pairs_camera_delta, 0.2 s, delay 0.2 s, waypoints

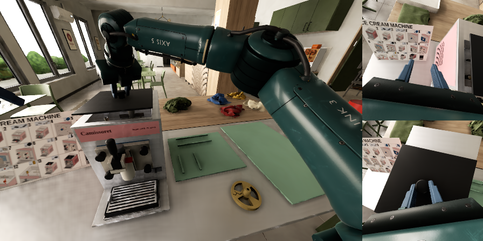R -214 -98 429, -37 50 78, 75 -34 57, 31. L -471 -50 323, -13 35 93, 98 -10 18, 45. Base. Camera 532, 0 -86 -50

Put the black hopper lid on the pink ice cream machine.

R: position x=-1 y=+0 z=+14 rotation rx=+0.3 ry=-0.1 rz=+0.1 grip=-31 | L: position x=+1 y=+0 z=+0 rotation rx=+0.1 ry=-0.1 rz=+0.0 | base forward=+0 left=+0 turn_left=+0.0
